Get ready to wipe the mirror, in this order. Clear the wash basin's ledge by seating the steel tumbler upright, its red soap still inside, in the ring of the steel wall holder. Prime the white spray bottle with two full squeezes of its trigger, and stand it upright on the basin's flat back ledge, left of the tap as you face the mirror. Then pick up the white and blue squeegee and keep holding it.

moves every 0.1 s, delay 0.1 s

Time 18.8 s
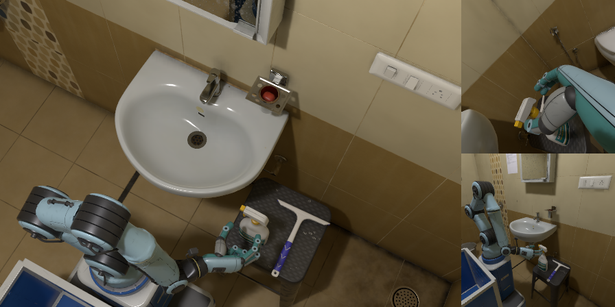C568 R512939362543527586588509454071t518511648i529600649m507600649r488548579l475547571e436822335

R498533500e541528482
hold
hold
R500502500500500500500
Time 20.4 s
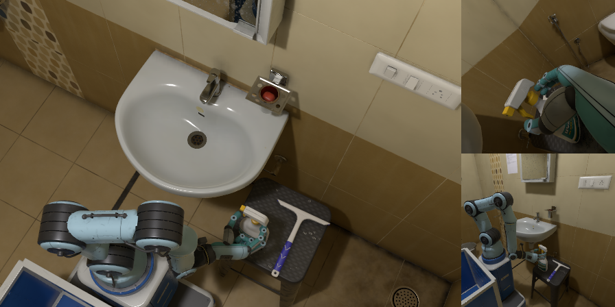C568 R519952376544524586587511452071t518511648i529600649m507600649r488548579l475547571e459831341

hold
R500500501
hold
hold
R500500500t500502500i500499500m500498500
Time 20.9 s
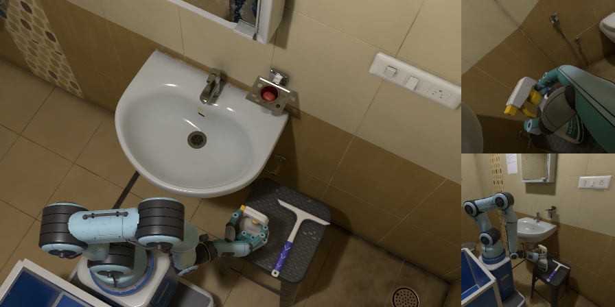C568 R520952378545524586587511452071t518511648i529600649m507600649r488548579l475547571e460831342

R501500500500499500500t500505500i500495500m500495500
R501501500
Rt500505500i500495500m500495500
R500501500t500504500i500495500m500495500
R500501500t500499500i500495500m500495500
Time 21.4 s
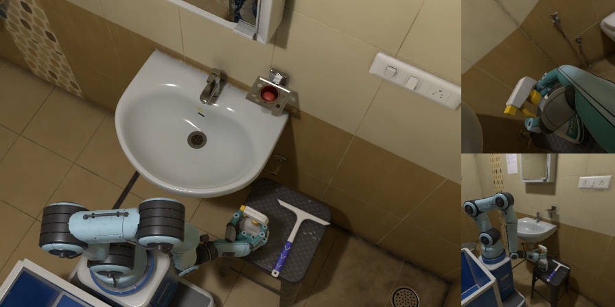C568 R520952378544524587588511453062t518515648i529595649m507595649r488548579l475547571e460831342

Ri500494500m500499500
Rt500501500i500499500
Rt501517498i499493498m500493498r500500498l500500498
Rt502532494i498486497m500485496r500500496l501500497
Rt503541489i498479495m499480494
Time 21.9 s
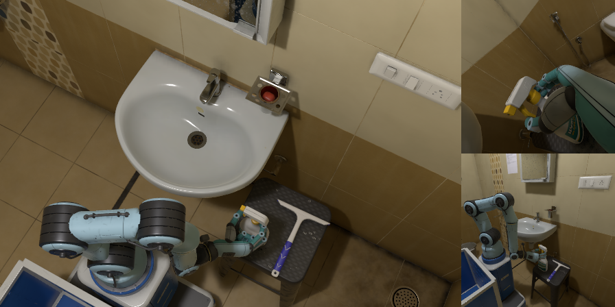C568 R520952378544524587588510453058t518516648i529591649m507592649r488548578l474547571e460831342

Rt504534491r500500496l501501497
Rt505531491i497477495m499478494r500500497l501501497
Rr500500497
Rt506532490r500501497l500500497
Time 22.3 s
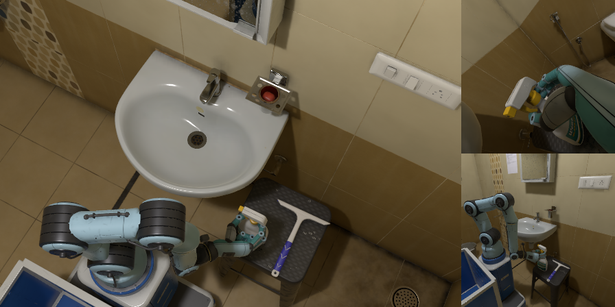C568 R520953378544524587588510453040t516528647i528585648m507586648r488548573l475548566e460832342

Rt507534489r500501497
Rr500501497l500500497
Rt507535489r500501497l500501497
Rt505527492i499485496m500486495l500500499
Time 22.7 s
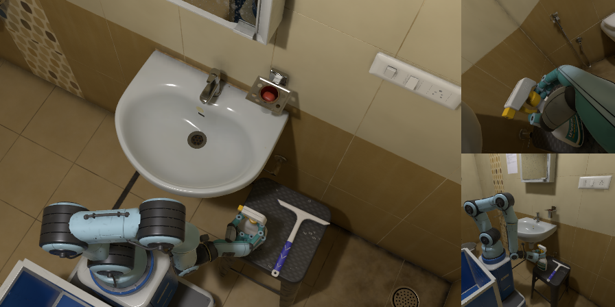C568 R520953378544524587588510453039t516527647i528583649m507584648r489549570l475548563e460832342

R499499500t502509498i500495499m500496499r500500501l500500501
R498499501t499500500i500501500m500501500
R496499502t499500500
R495499503t500502500i499500500m500501500
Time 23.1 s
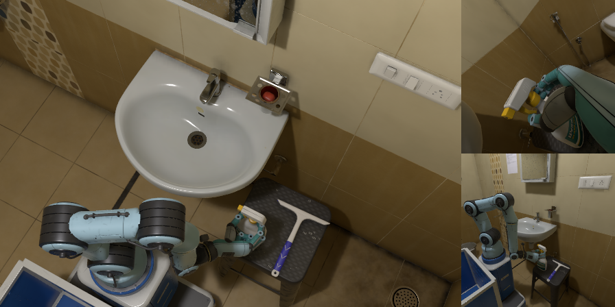C568 R520952378544524587588510453048t515520648i528586649m507587649r489549570l474548563e460831343

R494499503t501506499i499499499
R495499503t501505499i499500499m500501499
Rt502503499i500504499m500504499r500500502l500500502
Rt504500500i500508500m500508500r499500504l501498503
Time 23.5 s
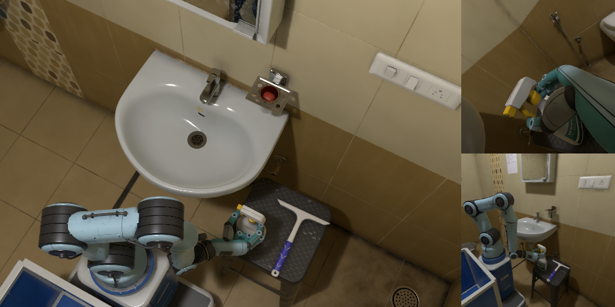C568 R518952379544524587587511453057t514516648i528590649m507591649r489549570l474548563e459831343

R500499500t504500500i500508500m500508500r499500504l501497504
Rt504499500m500505500r500501504l501498503
Rt503500500i500501500m500499500r500500502
Rt503501500i500498500r500500502l500500502
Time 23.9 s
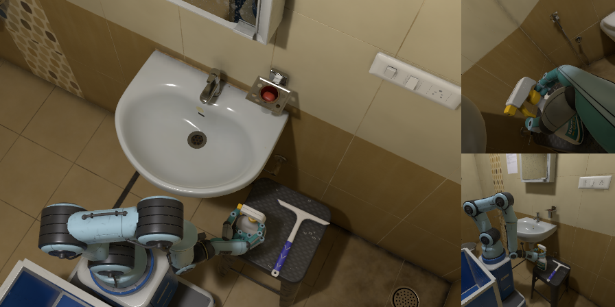C568 R518952379544524587588510453066t518515648i528598649m508599649r488549575l475545568e459831343

Rt501502500m500499500r500498503l500501503
R501500500500499500500t500501500i500495500m500497500
R501500500500498500500i500495500m500495500r500499502
R502501500i500495500
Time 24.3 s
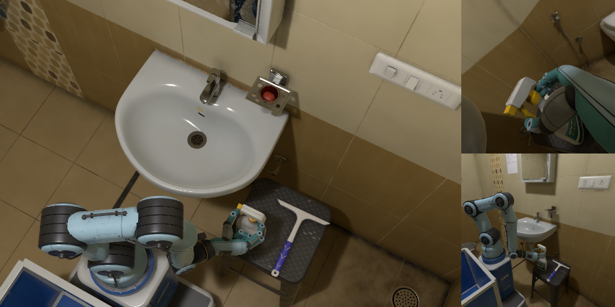C568 R518952379544524587588510453064t518514648i528595649m507596649r488548578l475546570e459831343

R501501500500498500500t500501500i500496500m500495500
R501501500i500496500m500496500
Ri500496500m500496500
R500501500500499500500i500496500m500495500
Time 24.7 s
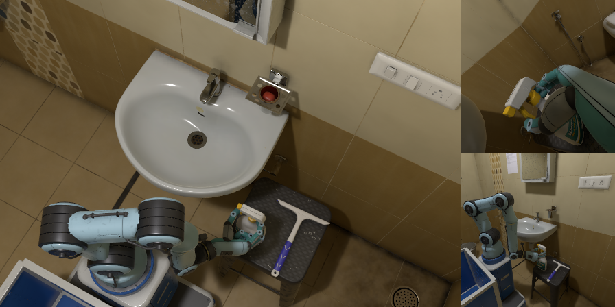C568 R518952379542524588589510455059t518512648i528589649m507590649r488548578l475546571e460831342

Ri500501500m500501500
Rt501519499i500495499m500495498r500500498l500500499
Rt502534495i499487498m500488496r500500496l501500497
Rt502543490i498481496m499481494
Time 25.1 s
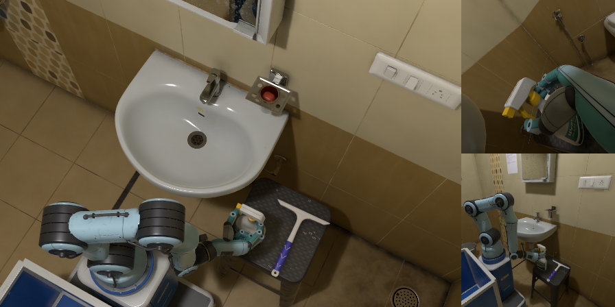C568 R518952379541524588589510455058t519513648i528588649m508588649r488548578l474546571e460831342

Rt503535491i498482495m499482494r500500496l501501497
Rt505533491i498477494m499478493r500500497l501501497
Rm499478493r500500497l501501497
Rt506534489r500501497l500501497
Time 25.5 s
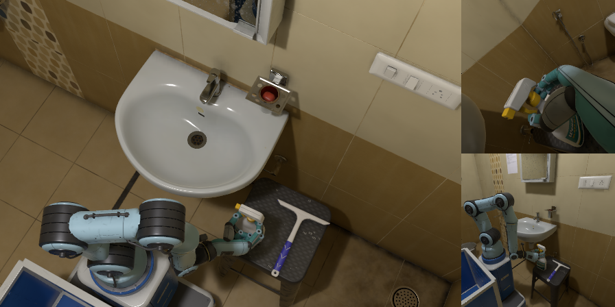C568 R518953379541524588589510456040t516525647i528582648m508582648r488548573l475547566e460832342

Rt507536489i497481494m499481493r500501497l500500497
hold
Rr499501497l500501498
Rt506528492i499486496m499486495r500501498l500501499
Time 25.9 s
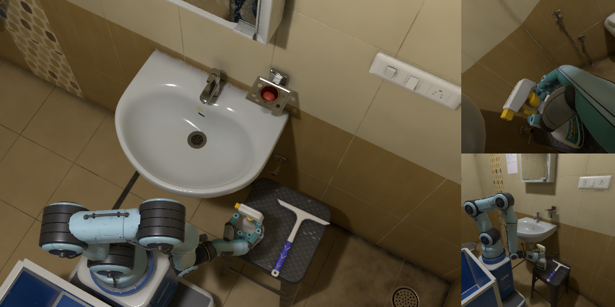C568 R518953379541524588589510456039t516524648i528581648m507581648r489548570l475548563e460832342

Rt502510499i500495499m500495499r500500501
R498499501t499500500i500501500m500501500l500499501
R497499502t499500500
R496499502t500502500m500501500
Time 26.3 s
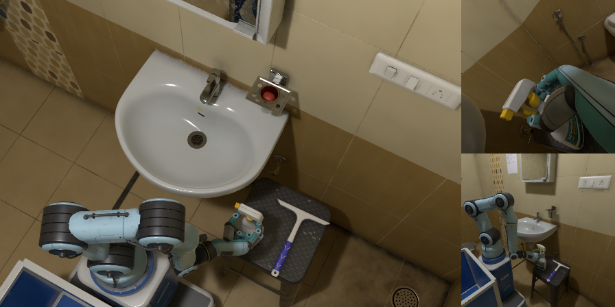C568 R518952380541524588589510456048t515517648i528583649m508584649r489549570l474548562e460831342

R495499503t501506499i500499499
R495499503t501505499i500501499m500501499
Rt502504499i500505500m500505499r500500502l501500502
R497499502500500499500t503503499i500510500m500509499r500499505l500500504
